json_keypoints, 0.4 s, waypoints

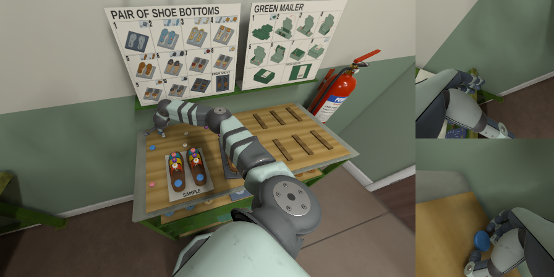R 684 -206 886, 2 -1 -100, 98 -17 2, 25, tips 14 14 90, 13 65 91, 6 37 62, -8 34 55. L 448 357 1106, 0 0 -100, -100 0 0, 81, tips 13 10 103, 18 -89 104, 3 -89 105, -11 -90 102. Base. Head -41 49. Camera 112 -51 1456, 49 -43 -76, -66 -75 0
{"right": {"points": [681.7, -205.5, 1006.5, 661.6, -202.5, 886.1, 705.7, -210.2, 886.9], "thumb": [13.8, 13.6, 90.0], "index": [13.4, 65.1, 91.1], "middle": [5.6, 36.7, 62.4], "ring": [-8.1, 33.7, 55.3]}, "left": {"points": [447.8, 357.4, 1226.0, 397.4, 357.3, 1106.1, 498.0, 357.2, 1106.0], "thumb": [12.6, 10.3, 103.3], "index": [17.8, -89.0, 104.3], "middle": [3.4, -89.5, 105.3], "ring": [-10.6, -90.1, 102.1]}, "base": [0.0, 0.0, 0.000], "head": [-0.719, 0.859]}

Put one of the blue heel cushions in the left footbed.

{"right": {"points": [681.9, -205.9, 1004.4, 664.6, -203.5, 884.1, 702.5, -210.1, 884.7], "thumb": [13.8, 17.6, 90.0], "index": [13.4, 60.1, 91.1], "ring": [-8.1, 33.8, 54.8]}, "left": {"points": [448.8, 357.1, 1225.7, 398.2, 357.2, 1105.8, 498.8, 357.2, 1105.5]}}
